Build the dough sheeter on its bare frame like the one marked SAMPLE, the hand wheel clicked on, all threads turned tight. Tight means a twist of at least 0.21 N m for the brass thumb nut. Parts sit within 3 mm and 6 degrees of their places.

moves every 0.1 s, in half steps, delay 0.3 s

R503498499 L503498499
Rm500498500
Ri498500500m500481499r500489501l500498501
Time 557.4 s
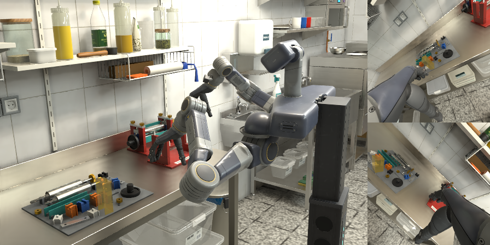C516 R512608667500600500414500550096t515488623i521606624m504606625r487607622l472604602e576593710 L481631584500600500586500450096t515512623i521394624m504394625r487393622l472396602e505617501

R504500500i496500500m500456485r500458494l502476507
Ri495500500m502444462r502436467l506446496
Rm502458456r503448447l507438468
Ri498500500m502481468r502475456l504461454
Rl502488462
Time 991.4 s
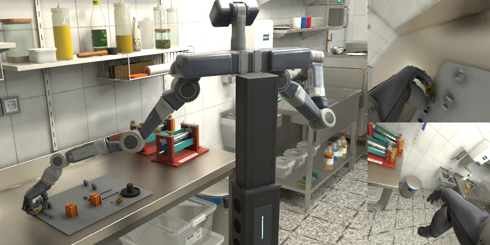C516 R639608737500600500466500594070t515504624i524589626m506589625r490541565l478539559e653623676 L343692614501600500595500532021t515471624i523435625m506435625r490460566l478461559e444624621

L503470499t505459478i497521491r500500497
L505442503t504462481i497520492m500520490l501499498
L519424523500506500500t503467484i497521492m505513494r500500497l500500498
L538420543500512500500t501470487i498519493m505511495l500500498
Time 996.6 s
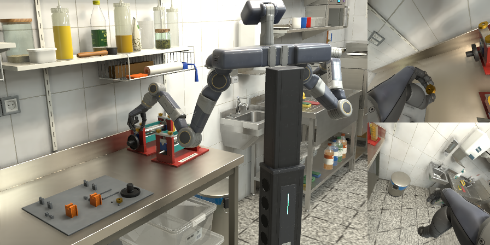C516 R679608783500600500467500594070t515504624i524589626m506589625r490541565l478539559e692623722 L439641733500600500598500480017t516469624i525436625m505438625r490457556l478458551e502640680

L568490581500520500500t502480493e489492535
L568492581501520498500i497515495m501508497e490490538
L571494581501518498500e490488541
L571496581502518501500e491486543
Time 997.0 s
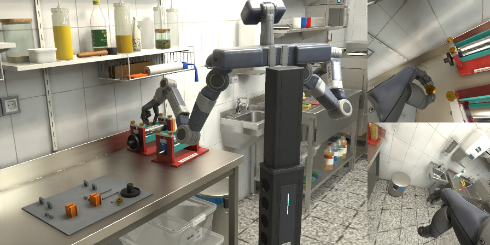C516 R679608783500600500467500594070t515504624i524589626m506589625r490541565l478539559e691623722 L454638751500600500594500465017t516469624i524436625m506438625r490457556l478458551e500639686

L568498581502518501500t501479492i497516494
L568500581501516498500
L570502582501514498500
L570504582503514499500
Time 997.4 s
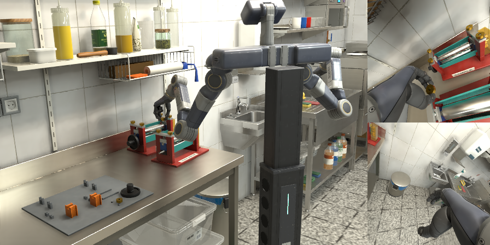C516 R679608783500600500467500594070t515504624i524589626m506589625r490541565l478539559e692623722 L470637769499600500588500452017t516469624i524436625m506437625r490457556l478458551e498636695

L569506580502514501500t502477492i496517494m500509496
L565512575500510500500e507478552
L558520568m500510496e510480547
L538530543503502499500t503476491
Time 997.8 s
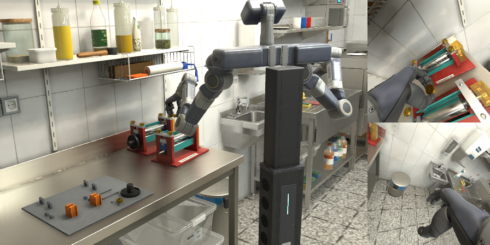C516 R679608783500600500467500594070t515504624i524589626m506589625r490541565l478539559e692623722 L485638788500600500582500443017t515469624i525436625m506437625r490457556l478458551e498632707

L517534519
L503524502t503477491
L499506497500500500500
hold
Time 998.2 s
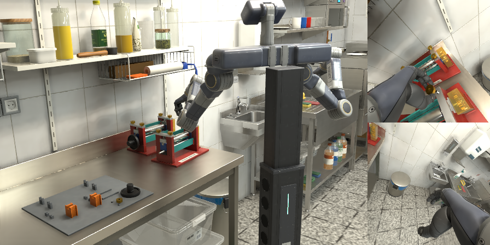C516 R679608783500600500467500594070t515504624i524589626m506589625r490541565l478539559e692623722 L496644800500600500580500440017t515469624i524436625m505438625r490457556l478458551e501629716

hold
hold
hold
hold
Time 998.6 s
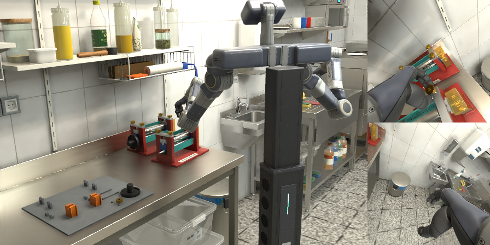C516 R679608783500600500467500594070t515504624i524589626m506589625r490541565l478539559e692623722 L496646801500600500580500440017t515469624i524436625m505438625r490457556l478458551e502630716

L496498495
hold
hold
hold
L502502497t502477492i497518493m501510496
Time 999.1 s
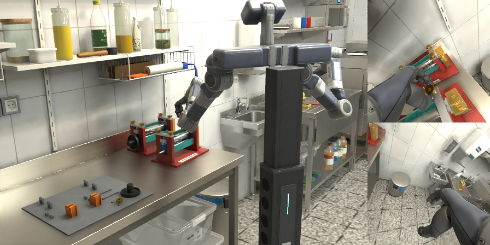C516 R679608783500600500467500594070t515504624i524589626m506589625r490541565l478539559e692623722 L496646801500600500580500440017t515469623i524436625m505438625r490457556l478458551e502630716

L504504498501500503500
L504506498501500505500
L502508497
L500508496t502477492m501508497
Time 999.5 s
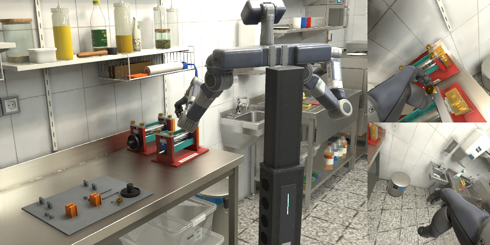C516 R679608783500600500467500594070t515504624i524589626m506589625r490541565l478539559e692623722 L496646801500600500580500440017t515469624i524436625m505438625r490457556l478458551e502630715

L498508496500500500500
L498510496t502478492i496516494
L498514496
L498500499500500500500
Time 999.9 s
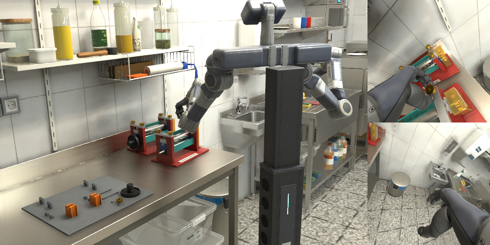C516 R679608783500600500467500594070t515504624i524589626m506589625r490541565l478539559e692623722 L497647801497600501580503440017t515470624i525437625m506438625r490457556l478458551e502631715

L498498496498500499500
hold
L498500496
hold
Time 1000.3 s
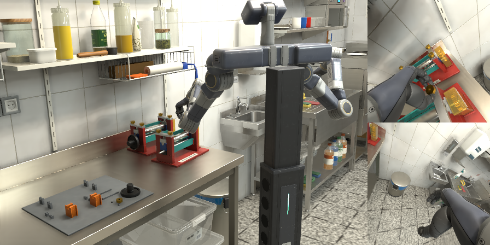C516 R679608783500600500467500594070t515504624i524589626m506589625r490541565l478539559e692623722 L497647801497600501580503440017t515470624i525437625m506437625r490457556l478458551e503631715

hold
Lt503477492
L498502496
L498504496
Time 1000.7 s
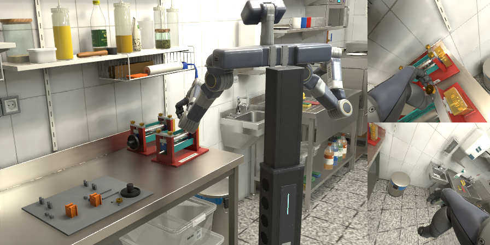C516 R679608783500600500467500594070t515504624i524589626m506589625r490541565l478539559e692623722 L497647801497600501580503440017t515470624i525437625m506437625r490457556l478458551e503631715

hold
L498504496
hold
L498502496
L499500497
hold
L497498494t504477492
hold
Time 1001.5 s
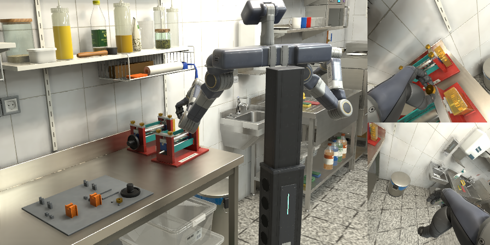C516 R679608783500600500467500594070t515504624i524589626m506589625r490541565l478539559e692623722 L497647801497600501580503440017t515470624i525437625m506437625r490457556l478458551e503631715

L499500497
L499496502
L497498501
L497502501
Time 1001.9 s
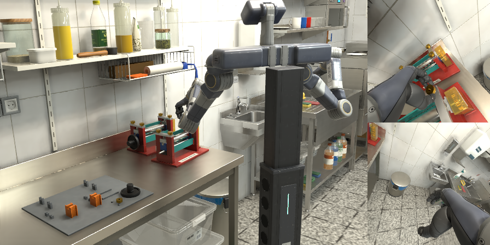C516 R679608783500600500467500594070t515504624i524589626m506589625r490541565l478539559e692623722 L497647800497600501580502440017t515470624i525437625m506437625r490457556l478458551e503631714

L498504499
L499504497
hold
L500504496
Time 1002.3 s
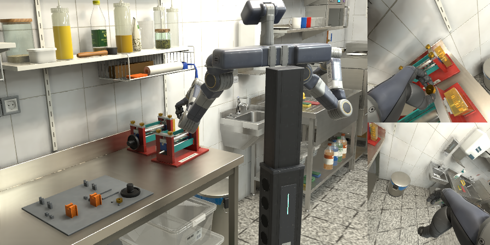C516 R679608783500600500467500594070t515504624i524589626m506589625r490541565l478539559e692623722 L497647801497600501580503440017t515470624i525437625m506438625r490457556l478458551e503631715

L499502497
L500502500
L503502499
L504500498
L505498496
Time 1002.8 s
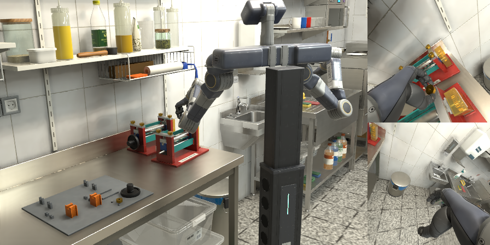C516 R679608783500600500467500594070t515504624i524589626m506589625r490541565l478539559e692623722 L497647801497600501580503440017t515470624i525437625m506438625r490457556l478458551e503631715

hold
L503498495
hold
hold
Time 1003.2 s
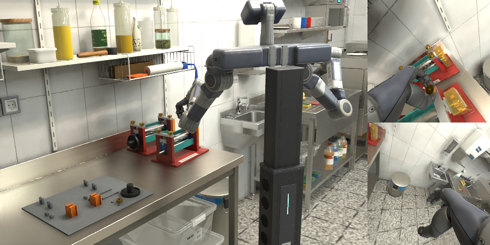C516 R679608783500600500467500594070t515504624i524589626m506589625r490541565l478539559e692623722 L497647801497600501580503440017t515470624i525437625m506438625r490457556l478458551e503631715

L498502496
L498504496
L498506496
hold
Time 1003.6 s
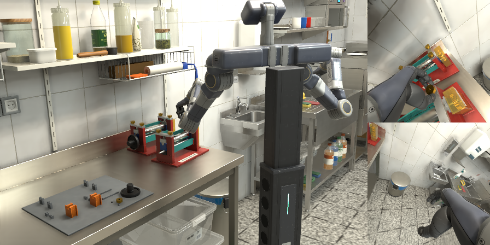C516 R679608783500600500467500594070t515504624i524589626m506589625r490541565l478539559e692623722 L498647801497600501580503440017t516470624i525437625m506438625r490457556l478458551e503631715

L495506497
L494504494
L492502493
hold
